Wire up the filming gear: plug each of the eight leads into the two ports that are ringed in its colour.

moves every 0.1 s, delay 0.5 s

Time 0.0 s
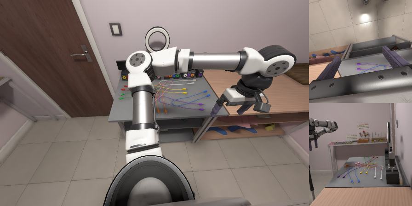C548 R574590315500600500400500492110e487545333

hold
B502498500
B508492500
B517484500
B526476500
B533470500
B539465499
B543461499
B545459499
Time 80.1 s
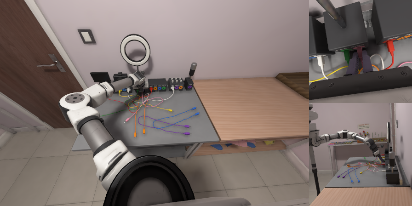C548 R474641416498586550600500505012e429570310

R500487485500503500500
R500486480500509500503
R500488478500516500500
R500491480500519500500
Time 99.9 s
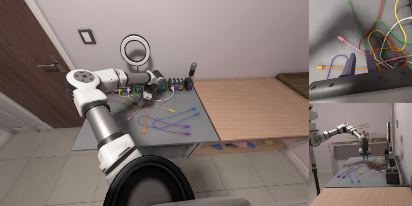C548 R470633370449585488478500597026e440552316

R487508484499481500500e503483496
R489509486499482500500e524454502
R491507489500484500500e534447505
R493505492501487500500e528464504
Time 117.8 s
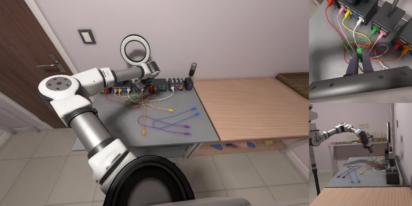C548 R475617390461585535566500575012e432551309

R543520523500521500500
R540523522500521500500
R533525520501519499500
R526526518501516499500
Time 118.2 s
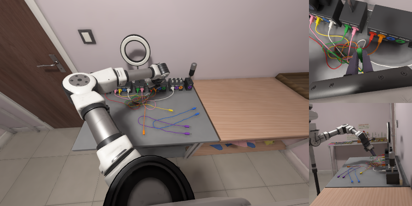C548 R494621399472585545585500552012e440555317

R516524514500512500500
R510520510500509500500
R505514506
R502510504500502500500
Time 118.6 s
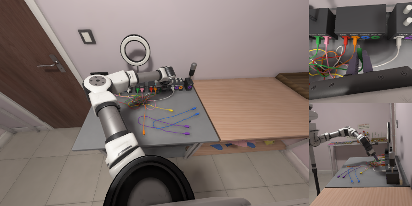C548 R512629408486585551597500525012e448562325

R501506502
R500503501
hold
hold
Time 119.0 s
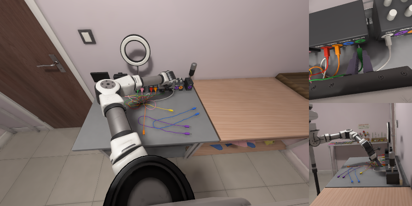C548 R520639414496585552600500507012e452569328

R500500500
hold
R500500502501500499500
R499500504
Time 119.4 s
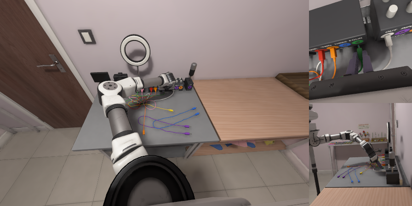C548 R520642415497585552600500505012e453571329

R499500505
R499500506
R500501508
R499501510
R499501512
R499502514
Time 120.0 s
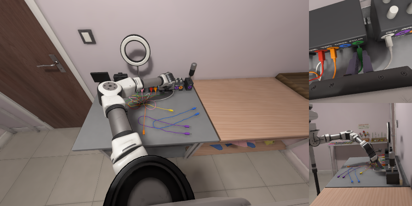C548 R520642416498585553600499505012e453571329

R499502513
hold
hold
R499501504
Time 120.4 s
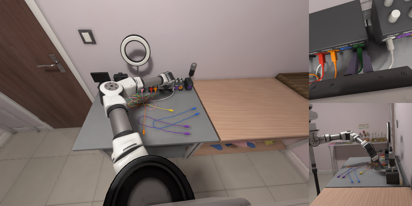C547 R520642418498585552600499505012e454572330

R500500499
hold
R500500499
hold
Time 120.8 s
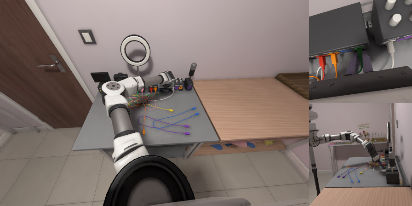C547 R520642419498586552600499505012e455572330

hold
R500500499500500500511
hold
hold
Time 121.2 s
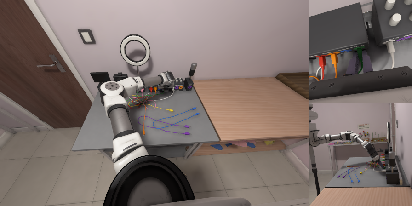C548 R520642419498585553600499505012e454572329

hold
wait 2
R500496496500501500500
R501489489500502500500
R501484484500506500500
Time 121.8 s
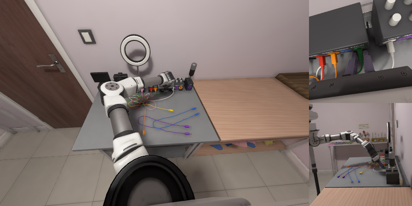C548 R520642419498585553600499505022e454572329

R501485481500512500503
R501488482500517500500
R501491483500519500500
R501492484500520500500
R501494484500520500500
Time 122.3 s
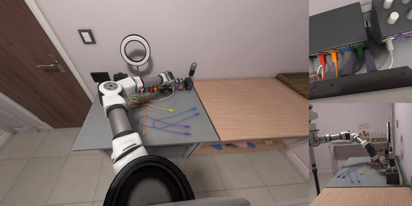C548 R520640416499585553600499504023e453571328

R501495484500520500500
R502496484500520500500
R502496483499520500500
R501497483499520500500
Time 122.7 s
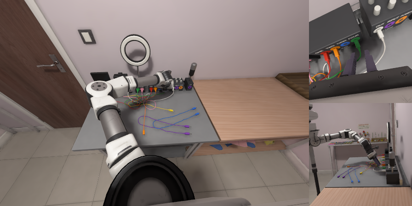C548 R520635409510585553599499483023e445567323

R501498483500520500500
R502499483500521500500
R501500483500521500500
R501501482500520500500
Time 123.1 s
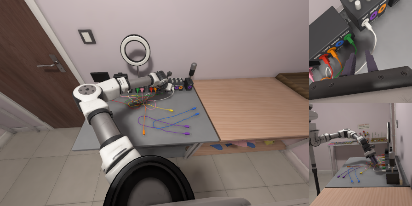C548 R521632402524584548590500456026e437567318

R502501482500520500500
R502501482500520500500
R502503483499520500500
R501504483499520500500
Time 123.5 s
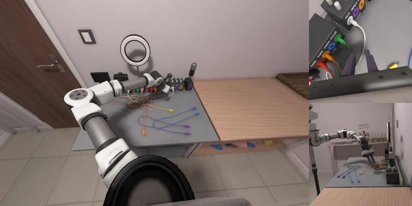C548 R521631395536585539574500432026e432569313

R501504483500520500500
R501505483500520500500
R502506483500520500500
R503507484500520500500
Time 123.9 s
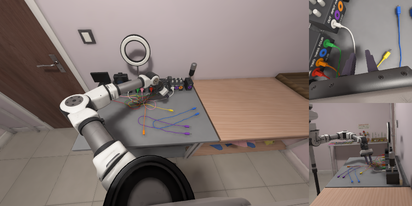C548 R522632388546585527551500414026e429573310

R503508484500520500500
R503509485500520500500
R503510487500519500500
R503510489500517500500
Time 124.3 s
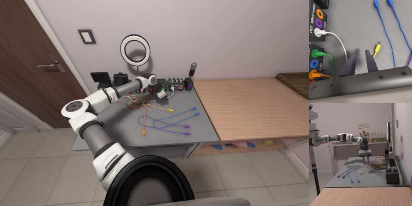C548 R522633381552585513525500403026e428578309

R503508492500514501500
R502507495499510501500
R502506497499507500500
R502506498500504500500
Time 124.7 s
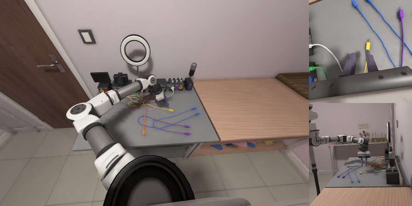C548 R523636375553585498497500400026e429583310

R502505499
R501503499500501500500
hold
R500501500
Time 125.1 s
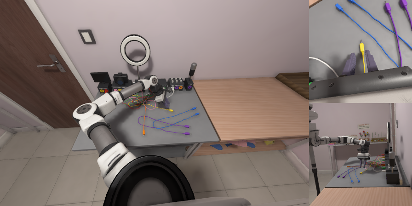C548 R524640371551585486476499403026e432587313

hold
hold
hold
R504505499500501500500
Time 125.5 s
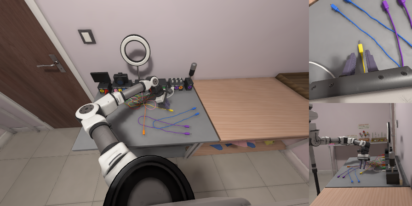C548 R525642370551585485473499404026e432587313

R507510498
R509515497500502500500
R509516497500502500500
R507515498
R504511499
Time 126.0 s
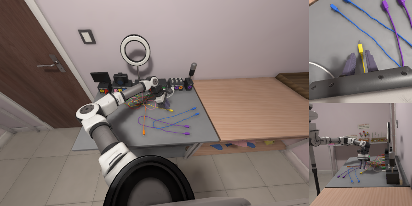C548 R525642370551585485473499404026e433588313

hold
R500502500
hold
R500500500500501500474
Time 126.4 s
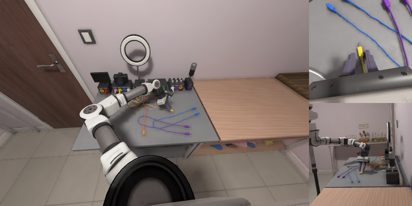C548 R528647369551585483470499405026e435590315

hold
hold
hold
hold
hold
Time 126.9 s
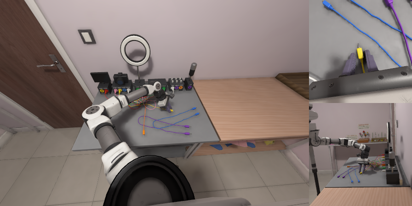C548 R529650369551585483470499405026e435592315

hold
hold
R498491496500498500500
R494480492500496500500
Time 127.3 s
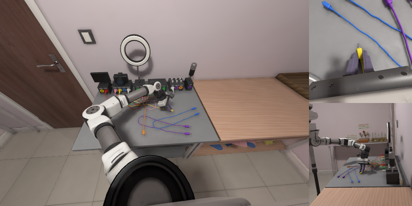C548 R529650369551585483469499405012e435592315

R482469489500490500500
R470465490500484500500
R458467494500481500500
R452473499500480500500
R448479503500480500500
R446484505500480500500
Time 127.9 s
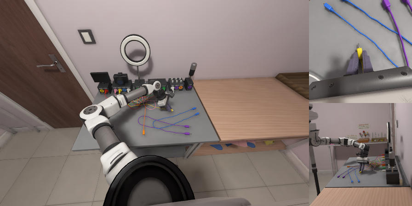C548 R528647367551585484472499404012e433590313

R444488508500480500500
R444490509500480500500
R444493511500479500500
R445494511500479500500
